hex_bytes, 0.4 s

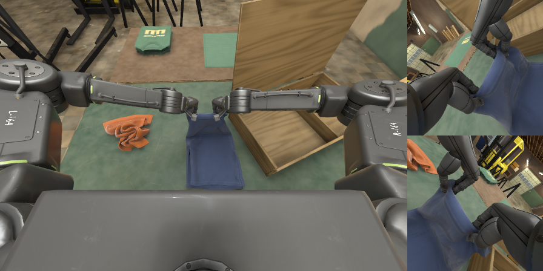R 59 503 376, -1 100 3, -45 -3 89, 1, tips 13 26 104, 18 40 105, 3 39 106, -11 38 102, -23 72 93. L -47 502 375, 1 100 2, -45 2 -89, 1, tips 13 -26 104, 18 -40 105, 3 -39 105, -10 -38 102, -23 -73 92. Base. Head 0 62. Camera 681, 0 89 47, 100 0 0

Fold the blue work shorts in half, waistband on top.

8F35EA7AA77280D7FAFFF80080080080080080080080080080080080080080080091FA097BB8A37FC7F6FF0800800800800800800800800800800800800800800800800800800800800
